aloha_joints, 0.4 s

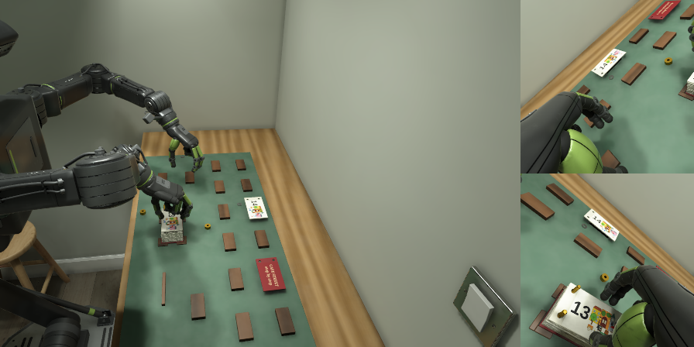R joints 106 17 -114 119 56 -76 111, 431 -8 897, 1 0 -100, 100 -1 1, 43, tips 15 19 124, 23 76 125, 6 78 125, -10 42 58, -22 40 53. L joints 87 67 -91 113 80 -50 30, 473 221 918, -9 -17 -98, -92 39 1, 60, tips 15 -9 124, 24 -84 125, 6 -84 125, -10 -40 66, -21 -39 60. Torso joints 374. Base. Camera 482 -882 1587, 19 82 -53, 98 -19 6
[1.519, 1.172, -1.583, 1.981, 1.400, -0.879, 0.517, 0.62, 0.015, -0.009, 0.124, 0.024, -0.084, 0.125, 0.006, -0.084, 0.125, -0.010, -0.040, 0.066, -0.021, -0.039, 0.060, 1.843, 0.295, -1.983, 2.071, 0.982, -1.326, 1.936, 0.45, 0.015, 0.019, 0.124, 0.023, 0.076, 0.125, 0.006, 0.078, 0.125, -0.010, 0.042, 0.058, -0.022, 0.040, 0.053, 0.374, 0.000, 0.000, 0.000]

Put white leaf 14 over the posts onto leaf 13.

[1.526, 0.848, -1.606, 1.774, 1.168, -0.959, 0.824, 0.62, 0.015, -0.009, 0.124, 0.024, -0.084, 0.125, 0.006, -0.084, 0.125, -0.010, -0.040, 0.067, -0.021, -0.039, 0.059, 1.898, 0.652, -2.010, 2.211, 0.957, -1.085, 1.679, 0.63, 0.015, 0.009, 0.124, 0.024, 0.084, 0.125, 0.006, 0.084, 0.125, -0.010, 0.040, 0.065, -0.021, 0.039, 0.059, 0.375, 0.000, 0.000, 0.000]
